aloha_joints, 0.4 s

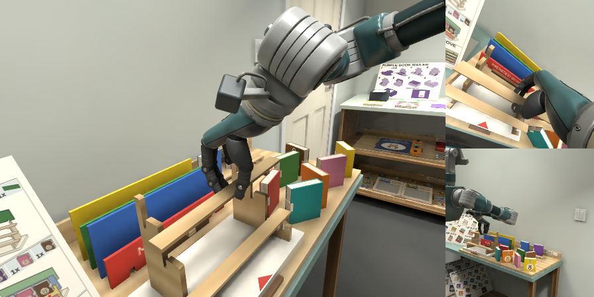R joints 68 19 -91 119 31 -103 97, 436 62 179, 1 -5 -100, 100 -5 1, 21, tips 15 27 125, 24 63 126, 6 63 125, -10 42 56, -22 42 51. Torso joints 787. Base. Camera 219 344 373, 59 -74 -34, -79 -61 -5
[1.182, 0.328, -1.582, 2.081, 0.537, -1.795, 1.685, 0.22, 0.015, 0.027, 0.125, 0.024, 0.063, 0.126, 0.006, 0.063, 0.125, -0.010, 0.042, 0.056, -0.022, 0.042, 0.051, 0.787, 0.000, 0.000, 0.000]

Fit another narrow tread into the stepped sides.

[1.135, 0.313, -1.632, 2.027, 0.469, -1.729, 1.679, 0.06, 0.017, 0.040, 0.122, 0.023, 0.056, 0.125, 0.006, 0.059, 0.124, -0.010, 0.042, 0.056, -0.021, 0.041, 0.051, 0.788, 0.000, 0.000, 0.000]
